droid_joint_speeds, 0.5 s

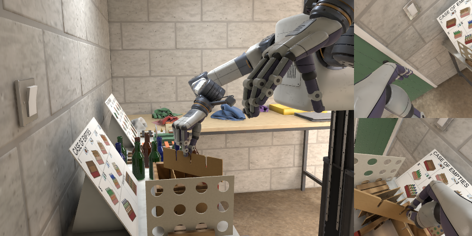R joints 58 40 -86 128 23 -64 63, 438 -15 183, 11 13 -98, 83 54 17, 0, tips 15 39 124, 17 52 126, 6 45 63, -10 43 56, -22 42 51. L joints 110 112 -85 134 -93 78 -157, 349 430 390, 0 0 -100, -100 0 0, 96, tips 15 12 123, 21 -106 124, 4 -106 125, -13 -107 122, -28 -104 102. Torso joints 797. Base. Camera 580 895 467, -12 -97 -19, -99 13 -2

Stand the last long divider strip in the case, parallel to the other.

[-0.23, 0.09, 0.11, 0.28, -0.30, -0.92, 0.70, 1.00, 0.000, 0.000, 0.000, 0.000, 0.000, 0.000, 0.000, 0.000, 0.000, 0.000, 0.000, 0.000, 0.000, 0.000, 0.000, 0.00, 0.00, 0.00, 0.00, 0.00, 0.00, 0.00, 0.00, 0.000, 0.000, 0.000, 0.000, 0.000, 0.000, 0.000, 0.000, 0.000, 0.000, 0.000, 0.000, 0.000, 0.000, 0.000, -0.001, 0.000, 0.000, 0.000]
